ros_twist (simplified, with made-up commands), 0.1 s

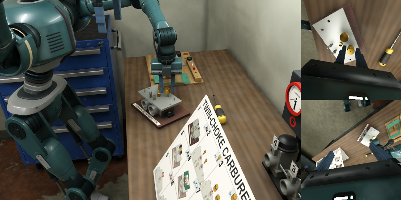R 390 -148 411, 0 0 -100, 0 100 0, 110. L 516 14 104, 0 1 -100, 98 21 0, 29. Base. Camera 738 -925 674, -25 80 -54, 96 26 -5

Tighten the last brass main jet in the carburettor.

right_twist: {linear: {x: 0.000, y: 0.000, z: 0.000}, angular: {x: 0.00, y: 0.00, z: 0.00}}
right_gripper: {position: 0.110}
left_twist: {linear: {x: 0.000, y: 0.000, z: 0.000}, angular: {x: 0.00, y: 0.00, z: 0.00}}
left_gripper: {position: 0.029}
cmd_vel: {linear: {x: 0.000, y: 0.000}, angular: {z: 0.00}}
